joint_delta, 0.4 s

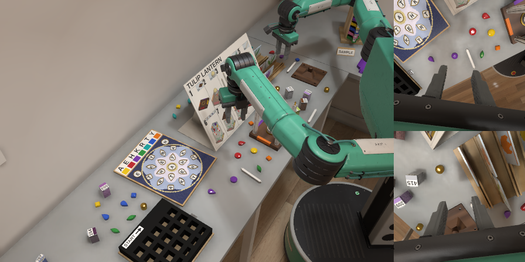R joints 93 97 -89 129 -87 93 0, 368 -469 153, -1 1 -100, 54 -84 -2, 40. L joints 106 19 -94 86 -75 93 -9, 607 33 262, 0 1 -100, -97 -24 -1, 40. Torso joints 585. Base. Camera 719 953 1176, 1 -68 -73, -100 -1 -1

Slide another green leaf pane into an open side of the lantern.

R508491434360462455193500 L506501490502506492499500 T501 B500500500
